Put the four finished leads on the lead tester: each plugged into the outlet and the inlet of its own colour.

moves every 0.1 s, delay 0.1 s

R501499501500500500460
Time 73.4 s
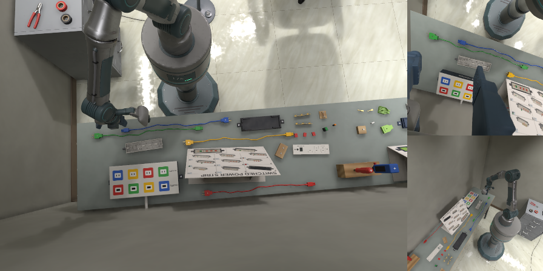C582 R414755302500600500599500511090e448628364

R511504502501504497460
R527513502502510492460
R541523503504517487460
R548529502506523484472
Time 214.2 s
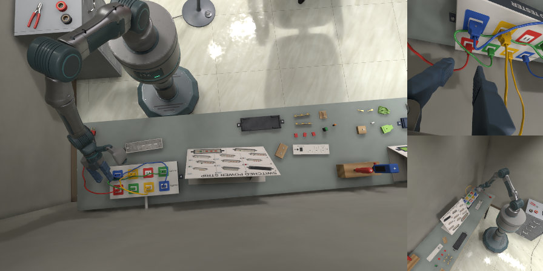C582 R389780243531566432595474518041e390658337

R457470532505491481500
R450485533509491483500
R448504533514489486500
R450520533518488488500
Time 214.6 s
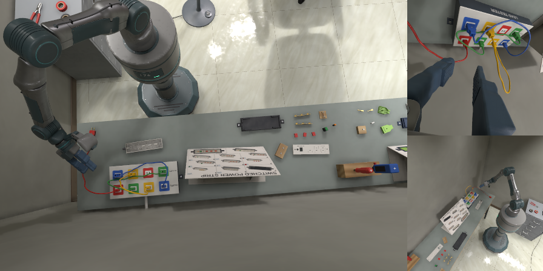C582 R372770256554560441583450525041e373663343

R451531534523487492500
R451532534526487497500
R452527533527488503500
R455520530526491506500
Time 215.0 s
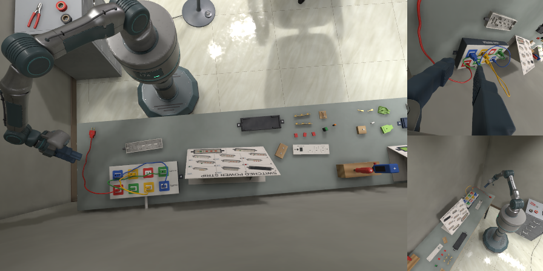C582 R349783270568569477573434519041e360684341

R462512525522495508500
R469506520516497507500
R482501512509499505500
hold
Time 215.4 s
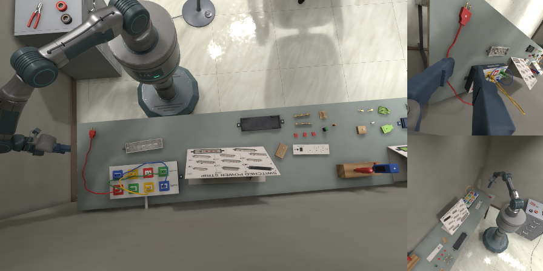C582 R337786278564577497577437508041e356695340

R501499501
hold
hold
hold
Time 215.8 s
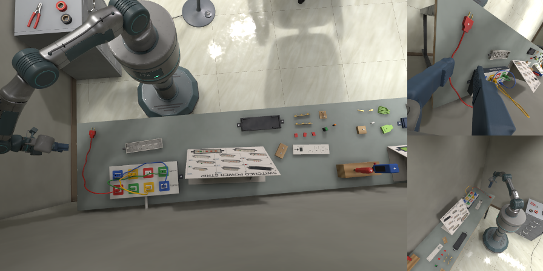C582 R336787278563578498578438506041e356695340

hold
R503498501
hold
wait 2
R507510509510498507500
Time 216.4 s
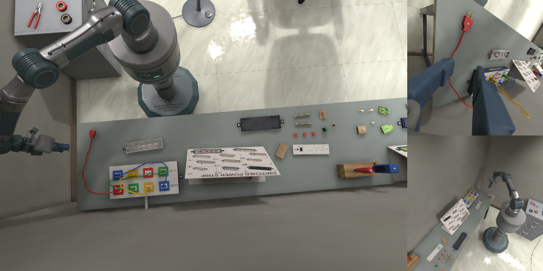C582 R337787278563578498578438507041e357695339

R514521516520497513500
R520528519526496518500
R518528520527496519500
R515527521527496519500
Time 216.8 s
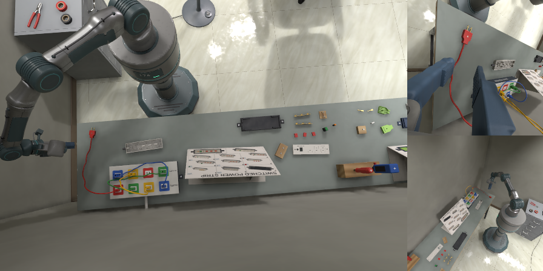C582 R342795283548585522587452495041e365695332

R514527521528496519500
R515527520528496519500
R515527518528495518500
R514526517526496517500
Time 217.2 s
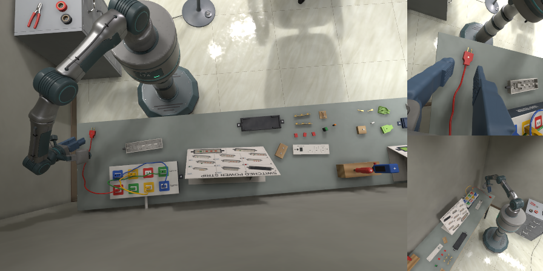C582 R347807291525579556597480486041e375708322

R513524516522496515500
R509514512514498510500
hold
hold
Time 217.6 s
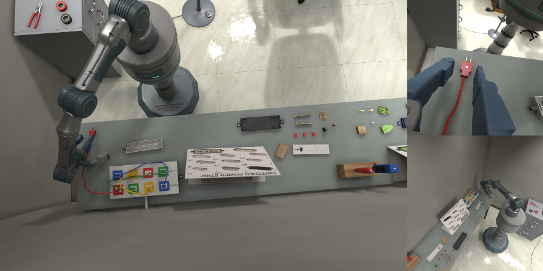C582 R351815295510564576599500487041e381722318

hold
R501499501
R501506503500499500500
R502517506500498500500
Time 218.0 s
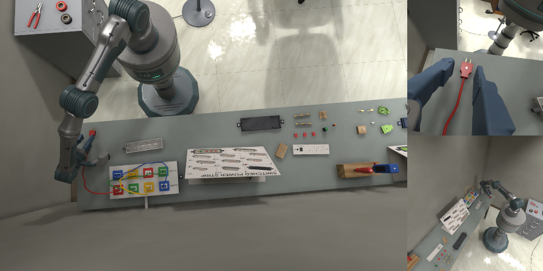C582 R351815295510564576599500487041e381723318

R502522512500497500500
R500516517
R499508516
R500505510
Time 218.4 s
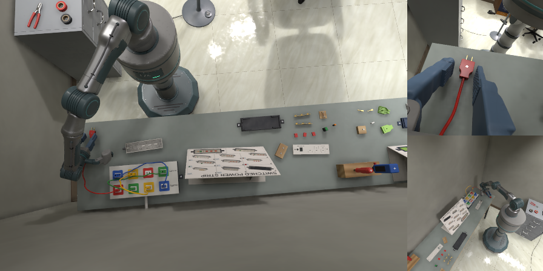C582 R351822300507564577600500490041e380723318

R501505505
hold
hold
R501501502500500500478
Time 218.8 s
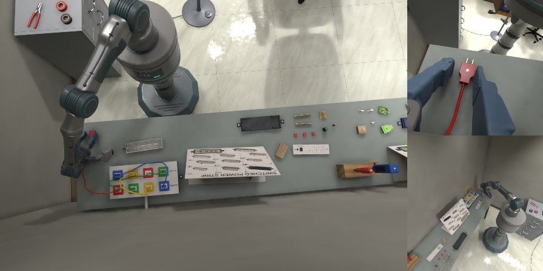C582 R351824301508564576600500490041e380724319

hold
hold
hold
hold
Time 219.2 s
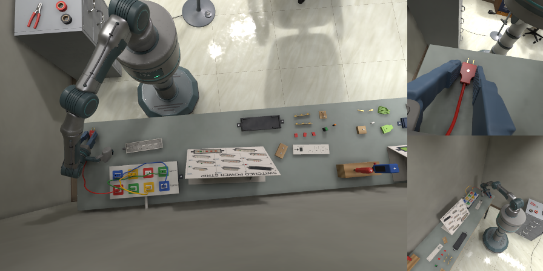C582 R351824301508564577600500490028e380724319

hold
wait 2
R502483500495499501500
R504464498489499502500
R514450492481498504500
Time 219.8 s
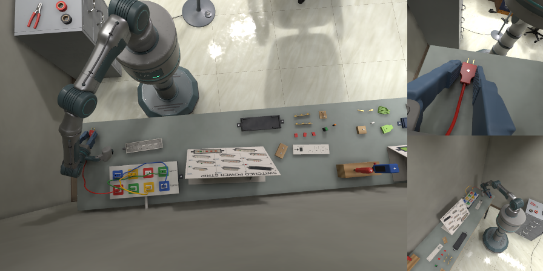C582 R352815301505571570600501491028e381712319

R526452490476496505500
R541460484473494505500
R553470480470493504500
R562481477469493503500
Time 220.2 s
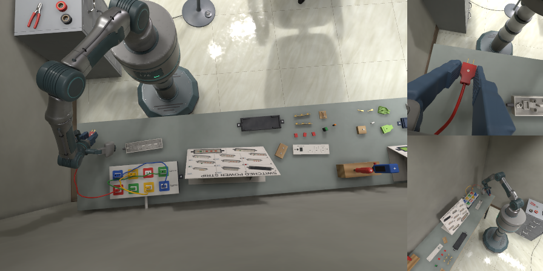C582 R369801294494592538600507498028e392673325

R565488476468493501500
R567493475468493500500
R567494475468494498500
R568495474468495497500
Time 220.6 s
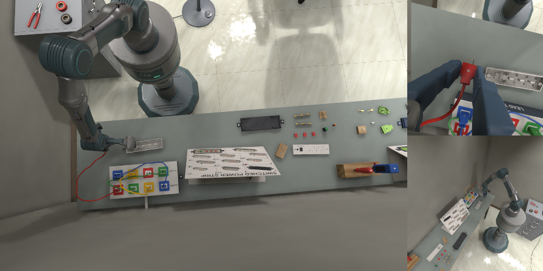C582 R392799285491600501600508504028e409654333

R568495474469495496500
R567497470469495495500
R566500467469495493500
R558506462471497493500
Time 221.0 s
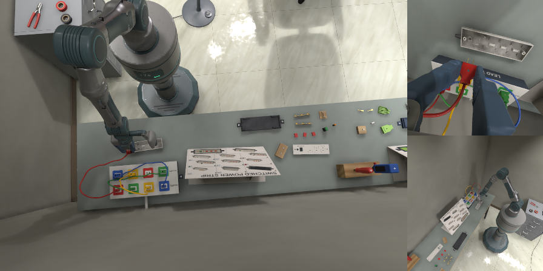C582 R418797273498591459600505507028e421650334

R549512459475497493500
R531515459482498495500
R516517465489498497500
R505513468
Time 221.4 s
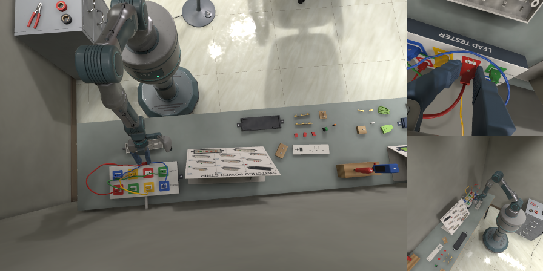C582 R432803255506577437600500509028e428661325

R502509469
R502504470499500500500
R502501473
R502499479
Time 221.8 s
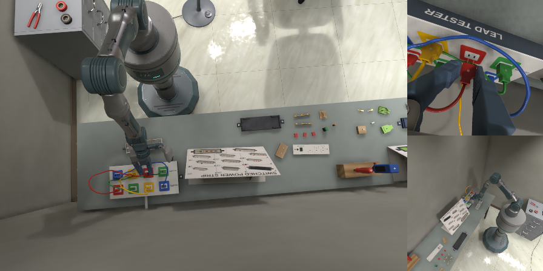C582 R433805245506577436600500509028e428668321

R501498485
R500499497
R499499510
R499498519
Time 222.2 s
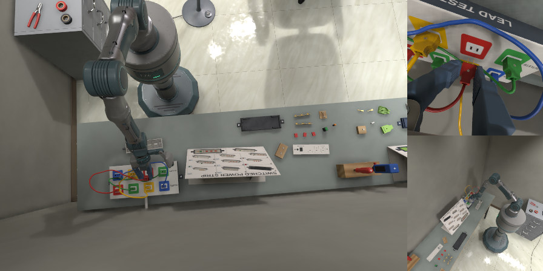C582 R433805242506577436600500509028e428668321

R498498523
R499499517
hold
hold
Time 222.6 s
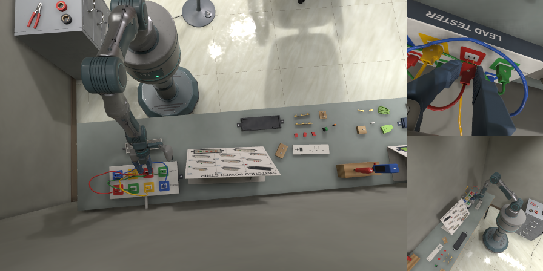C582 R432805249506576436600500509028e428666322

R500499501
hold
hold
hold
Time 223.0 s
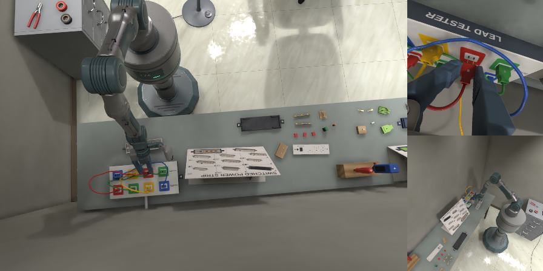C582 R432805249506577436600500509028e428666322

R499499501
hold
hold
hold
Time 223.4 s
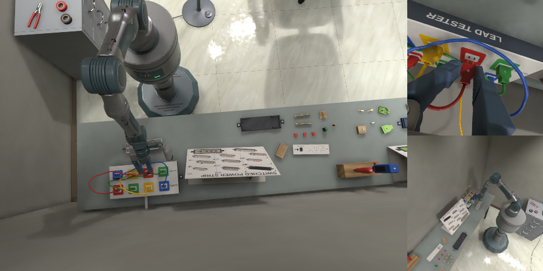C582 R432805249506577436600500509028e428666322

R502499508
R505500514
R508500514
R509500507
R507500497
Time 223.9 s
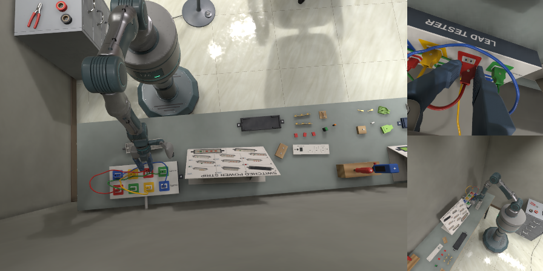C582 R435806253506576436600500509028e430666322

R504500490
R499499489
R496498492
R492498497
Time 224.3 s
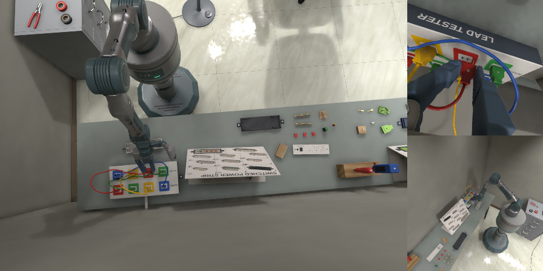C582 R435806249506577436600500509028e430667321

R491499500
R493499501
hold
R500498501
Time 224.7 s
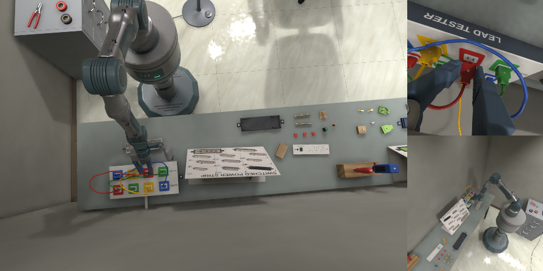C582 R432806248506577436600500509028e428667321

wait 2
R500499501
R500500501499501500500
R500504501
R500507501
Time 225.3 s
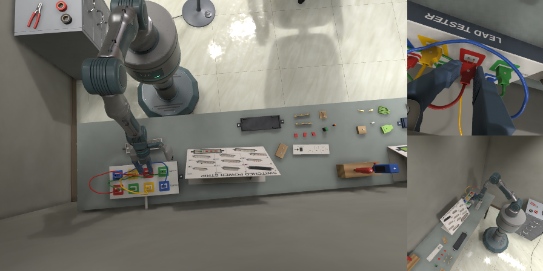C582 R432806248506576436600500509028e428668321

hold
R500503501
hold
hold
R500509501
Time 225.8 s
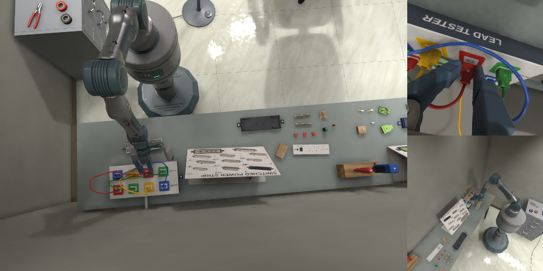C582 R432807248505576435600500509028e428669320

R500516501
R500522501
R500523501
R500527501
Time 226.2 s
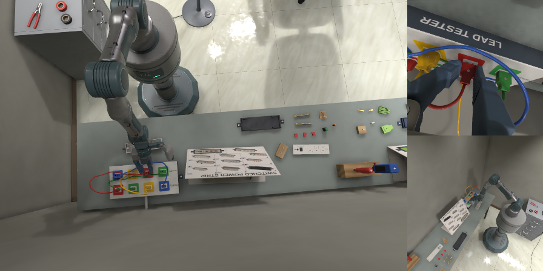C582 R432810248505574433600501509028e429673318

R500525501
R500519501
R500511502
R500504502
